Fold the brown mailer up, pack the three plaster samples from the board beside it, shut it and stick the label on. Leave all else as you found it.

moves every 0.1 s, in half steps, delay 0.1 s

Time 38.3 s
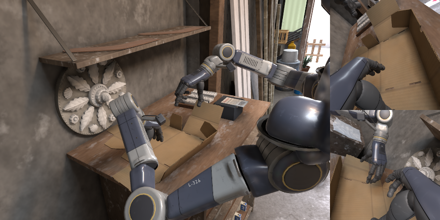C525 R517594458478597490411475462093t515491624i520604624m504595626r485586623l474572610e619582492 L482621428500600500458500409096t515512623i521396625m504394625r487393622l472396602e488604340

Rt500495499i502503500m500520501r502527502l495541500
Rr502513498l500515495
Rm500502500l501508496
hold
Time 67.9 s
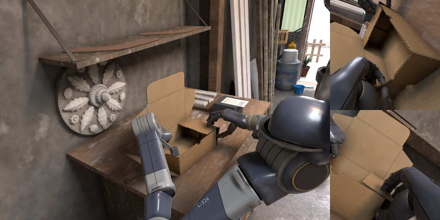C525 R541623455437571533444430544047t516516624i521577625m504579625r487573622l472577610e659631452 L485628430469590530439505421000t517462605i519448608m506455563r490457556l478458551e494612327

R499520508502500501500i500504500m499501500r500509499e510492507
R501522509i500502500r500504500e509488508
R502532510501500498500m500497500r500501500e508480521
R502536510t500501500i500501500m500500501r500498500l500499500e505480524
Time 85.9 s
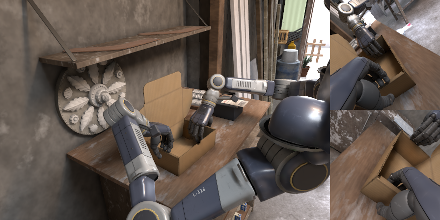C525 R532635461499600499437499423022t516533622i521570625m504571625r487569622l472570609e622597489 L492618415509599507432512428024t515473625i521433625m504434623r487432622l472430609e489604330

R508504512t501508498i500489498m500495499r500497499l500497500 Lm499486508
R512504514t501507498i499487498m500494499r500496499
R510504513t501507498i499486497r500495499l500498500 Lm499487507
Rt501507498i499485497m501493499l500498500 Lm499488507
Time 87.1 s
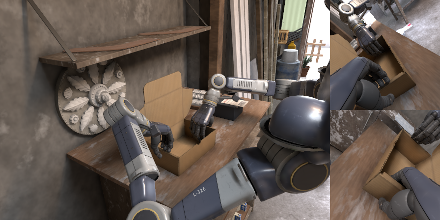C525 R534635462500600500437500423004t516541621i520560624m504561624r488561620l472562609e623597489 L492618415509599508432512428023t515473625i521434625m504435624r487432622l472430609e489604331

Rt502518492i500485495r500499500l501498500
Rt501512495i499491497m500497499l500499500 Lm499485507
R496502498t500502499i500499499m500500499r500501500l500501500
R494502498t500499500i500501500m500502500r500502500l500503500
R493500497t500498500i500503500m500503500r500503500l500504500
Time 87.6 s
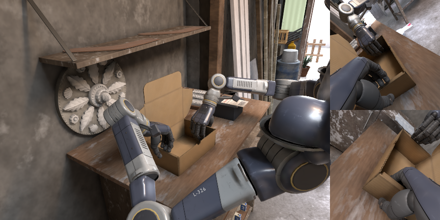C525 R533635462500600500437500423007t516539622i521561624m504561624r488562620l472562609e622597489 L492618415509599508432512428024t515473625i521433625m504435624r487432622l472430609e489604331

R494486498497500501500t500497500i500504500m500504500r500504500l500505500e497490503
R496454498495500502500m500502500r500502500l500503500e497476507
R497424501490500502500i500501500e496470509 Lm499485507
R498408504488498503500e494468508
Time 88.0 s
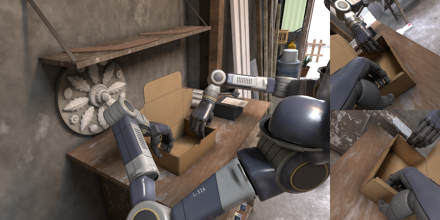C525 R533626461499600496437496423014t516536622i521565624m504565624r488565620l472566609e622593490 L492618415509599508432512428024t515473625i521433625m504434624r487432622l472430609e489604330

R503420508490498504500t500501499e501472507
R513460516495500502500e509488504
R516498520t499496501i500501500m500501500r500501501l500504500
R508522512t499493503i500502501m500502501r500502501
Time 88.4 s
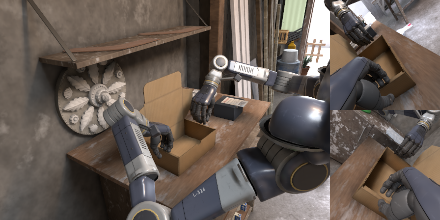C525 R535616464496600491437491423015t515535622i521565625m504565624r488566621l472568609e623590491 L492618415509599508432512428024t515473625i521433625m504434624r487432622l472430609e489604330

R500534504t499492503i500502501
R498538499t500494502m500502501
R499544502i500503501r500501500
R501542503i500504502
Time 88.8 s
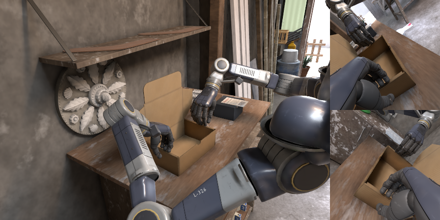C525 R535618464494599489437487423021t515527625i521563623m504564623r488567621l472570609e624593490 L492618415509599508432512428025t515473625i521433625m504433624r487432622l472430609e489604330

R500542504i500506503m501505503
Lm500487507
Ri500507503m501506504
R500540504i500508503m500506504 L500530500
R500536504i499509503m500507504 L500520500
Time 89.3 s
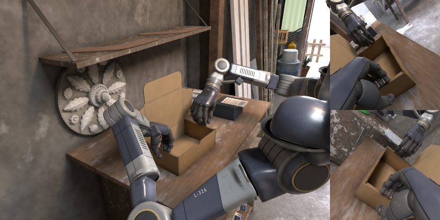C525 R535618464494599488437487423022t515527625i521564624m504565624r488568621l472570609e624593490 L492618415509599508432512428024t515473625i521433625m504434624r487432622l472430609e489604331

R501532503i499509503 L500510500
R499528502i499510503m500507504 L500502500
R499526502 L500490500494498499500t500506500i500494500m501481504r500494500l500494500
R499522502i499510502m500507504e497494501 L495472496496492498500t500508500i500492500m501478502r500492500l500492500
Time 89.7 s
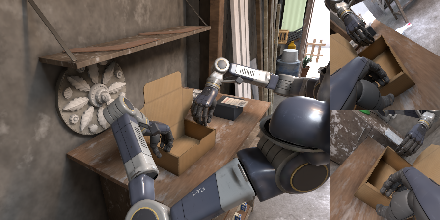C525 R535617464495599489437488423023t515527625i521565625m504566625r488568621l472570609e624593490 L492617414509599505432510427029t515473625i521433625m504424630r487432622l472430609e488603331

R500518500i499510501m500507503e499490502 L489460491499482497500t500507500m500500496
R500512500i500502499e497494501 L484472482500472496500t500504500m500510495
R500508500i501495499 L483486480500466496500
R500504500i501494499m499508504 L483494480500464496500m500505498e512506462
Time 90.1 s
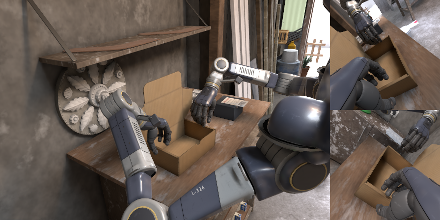C525 R535617464495599490437489423027t515527625i520573626m505566625r488568621l472570609e624591491 L489610412510599506445511417042t515481625i521425625m504422626r487424622l472422609e488602326

R500498500 L481494479500464496500e512504462
R501494498 L481494479500464496500e515508465
R500484496t500494500i500505500m500504499r500506500l500506500 L481494479501464494500e515508470
R499472493t500485500i500514500m500509497r500514500l501513500 L483494478500466496500
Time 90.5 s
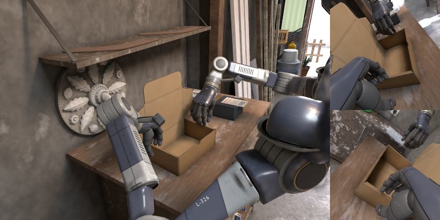C525 R535616465497599491437491423029t515527625i521568626m504574628r488568621l472570609e624590491 L484609408512599509471512405041t515481625i521425625m504424625r487424622l472422609e491603318

R493472491501502498500t500478500i500521500m500513498r500516501l500520499 L483494478502466496500
R485484485503508499500t500479500i500520500m500516499r500519500l500519497 L481494479502464496500
R479494478503512499500m500512499r500514500 L481496479500464496500
R476500475503512499500 L482496481500464496500
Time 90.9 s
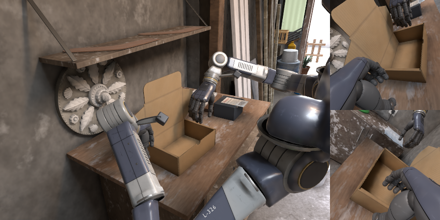C525 R532611462497600492434492425072t515504625i521591626m504590626r488589622l472593608e620587492 L480607403513598513498513401041t515481625i521425625m504424625r487424622l472422609e495605312

R473502476505512498500l500501500 L483494484500464496500e509498478
R474500474505512498500e476484501 L483494488500466496500e506494481
R474500474503512499500e478484500 L474492500500470496500
R474500474503512499500 L453488519501480498500
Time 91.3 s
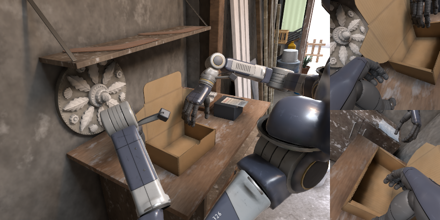C525 R526611457498600495427495431079t515500625i521594626m504594625r488594622l472595607e616584492 L475606400513598516525512404041t515481625i521425625m504424625r487424622l472422609e496604308

R472502475504512500500 L433486539500490500500
R472502475504512500500 L426486557
R474500474503512499500 L446486570500500500500e461462562
R474500474503512499500 L496488576e472472555
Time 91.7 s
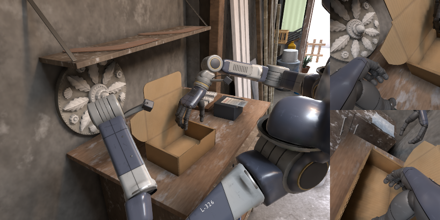C525 R518612451500600498420498439079t515500625i521594626m504594625r488594622l472595607e609581491 L459603413513598517532512406041t515481625i521425625m504424625r487424622l472422609e488596320

R482500477503508499500 L528492566e484488543
R492500488502504501500 L526496537e492494523
Le499502506
hold
